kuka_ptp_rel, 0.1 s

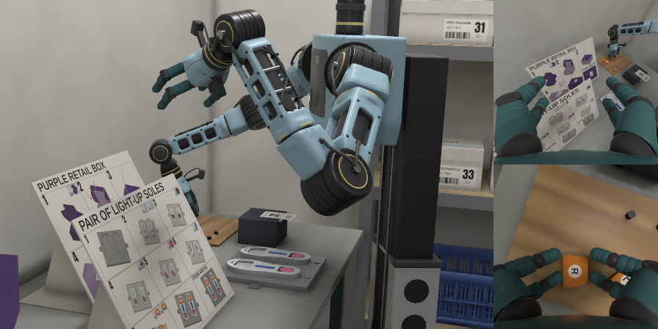R joints 38 47 -52 54 66 -93 -89, 394 -444 27, -43 1 -90, 2 100 0, 34, tips 18 -25 109, 19 25 110, -19 25 110, -19 -25 110. L joints 18 47 17 134 94 -91 78, 412 198 454, 44 -69 -57, -85 -53 0, 85, tips 19 51 131, 19 -51 131, -19 -51 131, -19 51 131. Torso joints 835. Base. Camera 383 1582 592, -7 -98 -19, -100 6 3

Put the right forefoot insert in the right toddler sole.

R: PTP_REL {A1 0.02, A2 -0.47, A3 -0.09, A4 -0.82, A5 -0.18, A6 0.40, A7 -0.31}
R: GRIP(29.2)
R: SET_thumb({thumb_x 0.0, thumb_y 5.5, thumb_z -1.0})
R: SET_index({index_x 0.0, index_y -4.2, index_z -1.1})
R: SET_middle({middle_x 0.0, middle_y -4.5, middle_z -1.0})
R: SET_ring({ring_x 0.0, ring_y 4.6, ring_z -1.0})
L: GRIP(85.7)
